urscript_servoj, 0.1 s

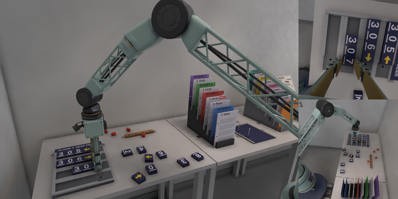R joints -30 49 86 0 46 -44, 794 445 44, -1 -1 -100, 96 -27 0, 49. Torso joints 16. Base. Camera -17 749 639, 75 -58 -31, -61 -79 0
servoj([-0.5283, 0.8627, 1.4927, -0.0026, 0.7951, -0.7717])
rq_move(185)
set_torso([0.016])
set_base([0.000, 0.000, 0.0000])

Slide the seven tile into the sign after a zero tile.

servoj([-0.5454, 0.8826, 1.4495, -0.0017, 0.8148, -0.7563])
rq_move(198)
set_base([0.000, 0.000, -0.0001])
